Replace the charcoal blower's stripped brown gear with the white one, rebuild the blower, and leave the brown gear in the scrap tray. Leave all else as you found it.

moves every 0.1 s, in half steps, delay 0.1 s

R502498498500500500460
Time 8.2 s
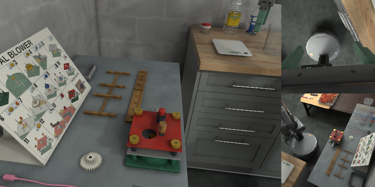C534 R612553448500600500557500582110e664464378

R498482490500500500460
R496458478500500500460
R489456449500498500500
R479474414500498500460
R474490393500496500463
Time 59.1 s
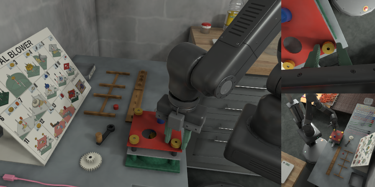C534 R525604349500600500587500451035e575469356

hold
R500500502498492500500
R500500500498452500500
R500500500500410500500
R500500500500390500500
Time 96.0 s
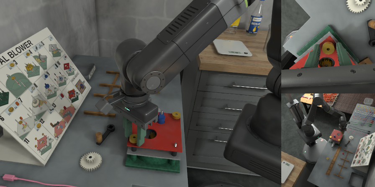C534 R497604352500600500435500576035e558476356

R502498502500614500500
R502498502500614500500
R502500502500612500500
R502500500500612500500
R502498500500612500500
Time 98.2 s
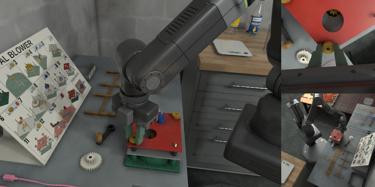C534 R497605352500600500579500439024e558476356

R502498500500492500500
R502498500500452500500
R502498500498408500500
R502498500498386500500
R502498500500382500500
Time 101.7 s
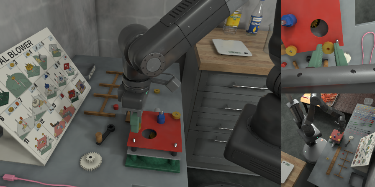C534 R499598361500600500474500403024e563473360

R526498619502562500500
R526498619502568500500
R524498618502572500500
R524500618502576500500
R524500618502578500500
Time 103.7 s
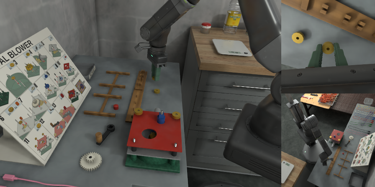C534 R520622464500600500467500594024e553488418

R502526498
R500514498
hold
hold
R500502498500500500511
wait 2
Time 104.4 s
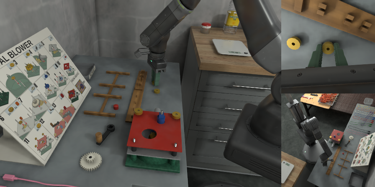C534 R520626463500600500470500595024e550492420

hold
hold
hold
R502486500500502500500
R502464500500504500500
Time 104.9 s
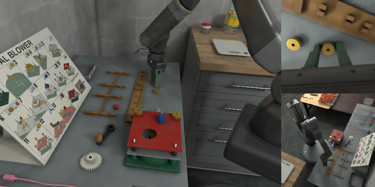C534 R520627463500600500470500595035e550492420

R502436498500512502500
R502412498500526500500
R497404484500536500500
R491410461500542500500
R487432433500548500500
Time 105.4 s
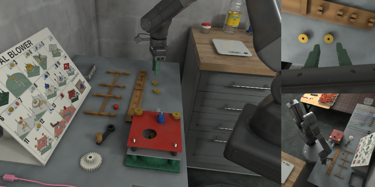C534 R520609462500600500487500599035e559482413

R481464410500552498500
R476488396500556498500
R476496393500560500500
R478498392500560500500
R478498392498560500500
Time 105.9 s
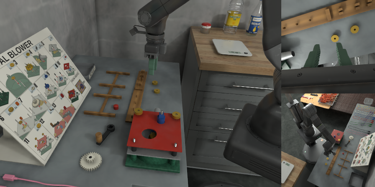C534 R514600439500600500536500593035e563475397

R476500393498560502500
R476500393500560502500
R476498393500556500500
R478498392498554500500
R476500396498548500500
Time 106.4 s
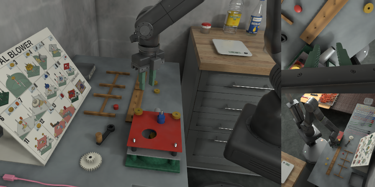C534 R507600410500600501580499560035e563472383

R477500398498542500500
R479498412498534500500
R484498432498524502500
R491500457498514502500
R499500482
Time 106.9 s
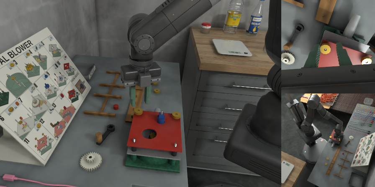C534 R501599385500600500596500528035e562473372

hold
R502498502500500500500
hold
hold
R502514502
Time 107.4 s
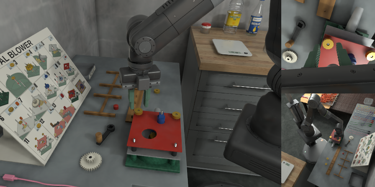C534 R500600383500600500597500526035e562473371

R502526502
R500528500
R500520500
hold
hold
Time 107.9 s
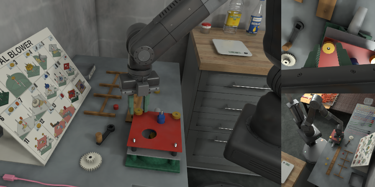C534 R500605383500600500597500526035e558475370

hold
hold
R502500500500500500465
hold
hold
R502498502
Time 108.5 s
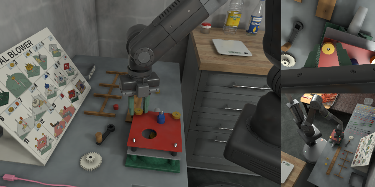C534 R500605383500600500597500526035e557475370

hold
hold
R500498502500492500500
R500498502500452500500
R500498502498410500500
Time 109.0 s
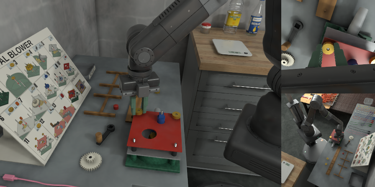C534 R500605383500600500595500532024e557475370

R500498502498388500500
R500498502500384500500
R500498500500384502500
R500498500500384502500
R500498500498384500500
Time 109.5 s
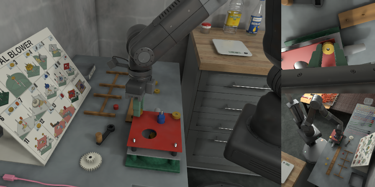C534 R500605383500600500521500598024e557475370

R500498502498384500500
R500498502498384500500
R500498500498384502500
R500498500498386500500
R500498500500386500500
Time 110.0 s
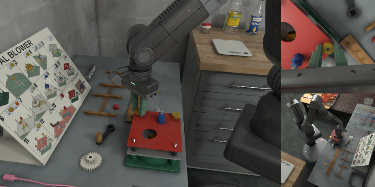C534 R500605383500600500423500564024e557475370

R500498500500384500500
R500498500498384500500
R500498500498384500500
R500498500500386500500
R500498500500386500500
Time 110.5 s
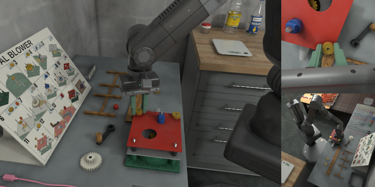C534 R500605383500600500407500463024e557475370

R502498500498384500500
R502496500498384500500
R502496500498392500500
R502498500500432500500
hold
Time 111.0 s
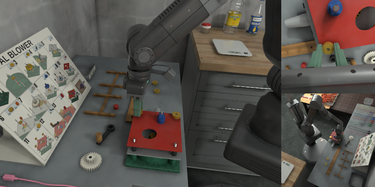C534 R500605383500600500483500402024e557475370

hold
hold
R502498502498500500511
hold
R502498500500500500500
hold
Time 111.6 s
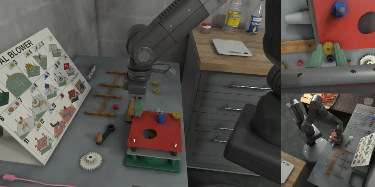C534 R500605383500600500487500401028e557475370

R502498502
hold
R502498502500526500500
R502498500500570500500
R502498500500602500500
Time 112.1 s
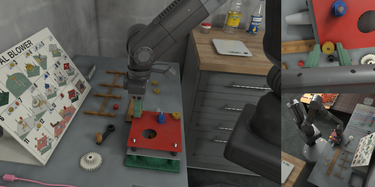C534 R500605383500600500479500402035e558475370

R502500500500612500500
R502500502500612500500
R502500502500612500500
R502498500502612500500
R502498500502612500500
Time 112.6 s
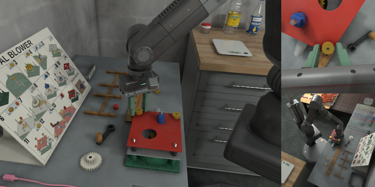C534 R500605383500600499406500465035e557475371

R502498500500614500500
R502498502500614500500
R502498502500612500500
R502500500500612500500
R502500500500612500500
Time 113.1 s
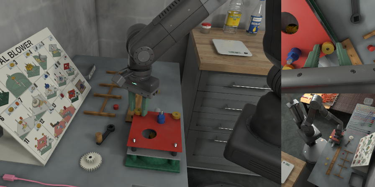C534 R500605383500600500424500565035e558475370

R502500502500612500500
R502498502500614500500
R502498500500614500500
R502498500500612500500
R502500500500612500500
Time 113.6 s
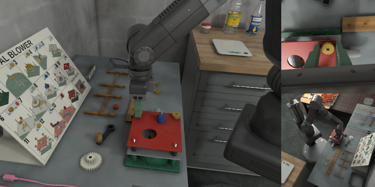C534 R500605383500600500519500598035e558475370

R502500502500612500500
R502498502500612500500
R502498502500612500500
R502498500500614500500
R502500500500614500500
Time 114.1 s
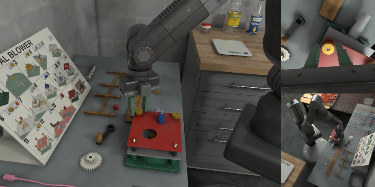C534 R500605383500600500595500532035e558475370

R502498500500612500500
R502498502500612500500
R500498502500612500500
R502500500500588500500
R502500500500542500500
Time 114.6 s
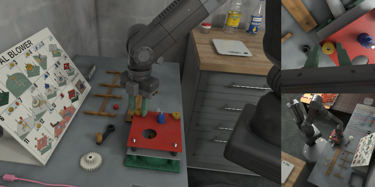C534 R500605383500600499574500433035e557475371

hold
hold
R502498502500500500500
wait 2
R502498500500500502465
hold
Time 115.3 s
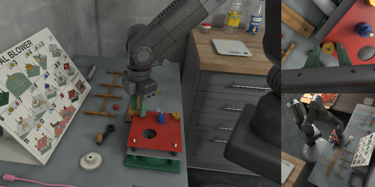C534 R500605383500600499561499420035e557475371

hold
hold
hold
hold
hold
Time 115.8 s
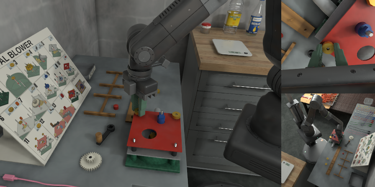C534 R500605382500600500560500420024e558475370

hold
R502500502500474500500
R502500502500430500500
R502500502500398500500
R502498502500388500500
R502498502500388500500
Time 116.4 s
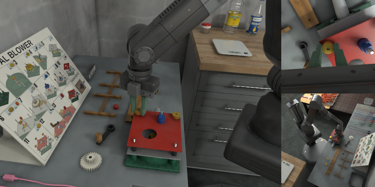C534 R500605382500600500593500464024e558475370

R500498502500388500500
R500498502500388500500
R500498502500388500500
R500498502500386500500
R500498502500386500500
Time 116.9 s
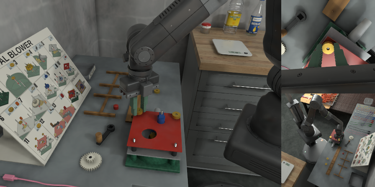C534 R500605382500600500577500563024e558475370

R500498502500388500500
R500498502500388500500
R500498500500386500500
R500498500498386500500
R500498500498388500500
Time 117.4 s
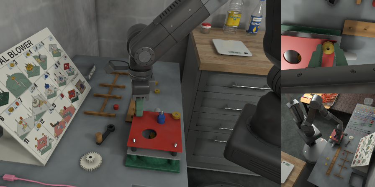C534 R500605383500600500482500598024e558475370

R500498500500388500500
R500498500500388500500
R500498500498388500500
R500498500498386500500
R500498500498386500500
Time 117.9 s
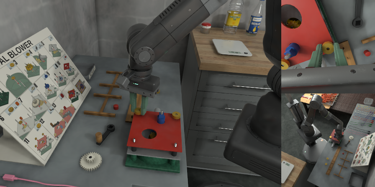C534 R500605383500600500406500534024e558475370

R500498500500388500500
R500498500500388500500
R502498500500386500500
R502498500500386500500
R502498500498388500500
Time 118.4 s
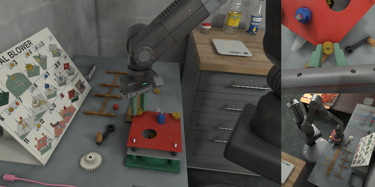C534 R500605383500600500425500434024e558475370

R502498500498388500500
R502498500500412500500
R502498500500458500500
hold
R502498500500498500500
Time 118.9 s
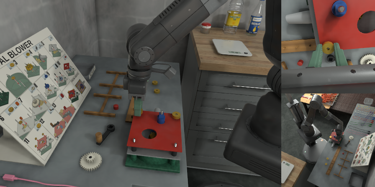C534 R500605383500600500486500401024e558475370

hold
hold
R502498500500500500511
hold
hold
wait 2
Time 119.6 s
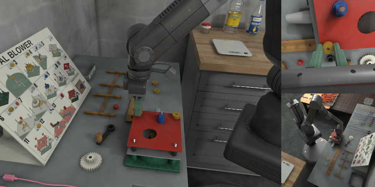C534 R500605383500600500487500401034e558475370

hold
R502498502500526500500
R502500502500570500500
R502500502500602500500
R502498500500612500500
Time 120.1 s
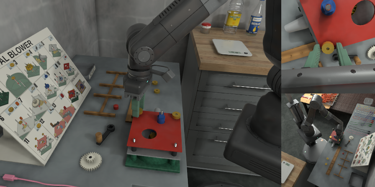C534 R500605383500600500454500411035e558475370

R502498500500612500500
R502498502500612500500
R502500502500614500500
R502500500500614500500
R502498500500612500500
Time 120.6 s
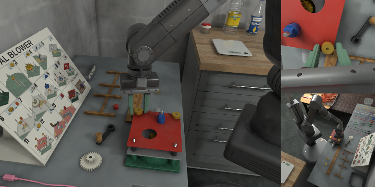C534 R500605383500600500400500496035e558475371

R502498502500612500500
R502498502500612500500
R502500500502612500500
R502498500502612500500
R502498500500614500500
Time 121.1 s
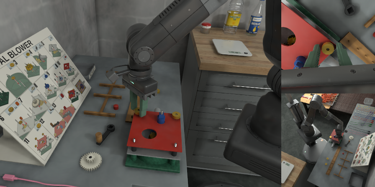C534 R500605382500600500447500585035e558475370

R502498502500614500500
R502500502500612500500
R502500500500612500500
R502498500500612500500
R502498502500612502500
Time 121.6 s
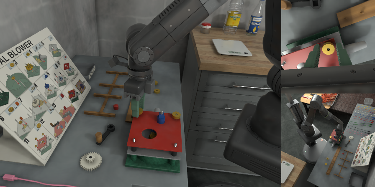C534 R500605382500600500548500588035e558475370

R502498502500614502500
R502500500500614500500
R502500500500612500500
R502498500500612500500
R502498502500612500500
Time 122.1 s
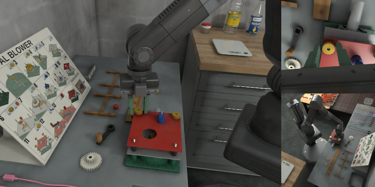C534 R500605383500600500600500501035e557475370

R502498502500612500500
R502500502500614502500
R502498500500588502500
R502498500500542500500
hold
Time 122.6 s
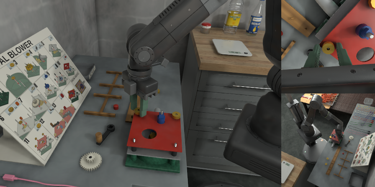C534 R500605383500600500562500421035e558475370

hold
hold
R502498502500500500465
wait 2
R502500500
hold
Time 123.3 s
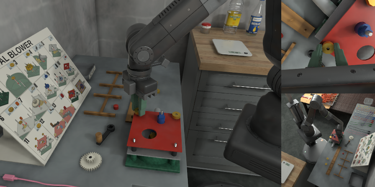C534 R500605382500600500560500420024e558475370

hold
R502500502500474502500
R502500502500430502500
R500500502500398500500
R500500502500388500500
R500500502500388500500
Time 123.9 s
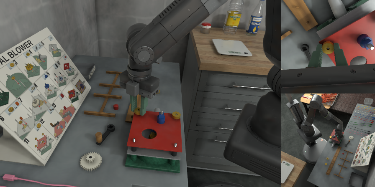C534 R500605382500600500589500455024e558475370

R500500502500388500500
R500500502500388500500
R500500502500386500500
R500500502500386500500
R500500500498388500500
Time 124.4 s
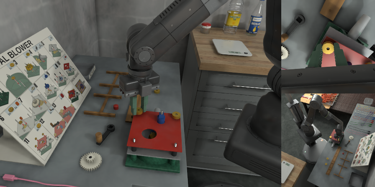C534 R500605382500600500583500555024e558475370

R500500500498388500500
R498500500500388500500
R498500500500386500500
R498500500500386500500
R498500500498388500500
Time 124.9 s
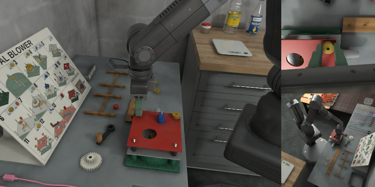C534 R500605383500600500493500600024e558475370

R498500500498388500500
R500498500498386500500
R500498500498386502500
R500498498498388500500
R500498498498388500500
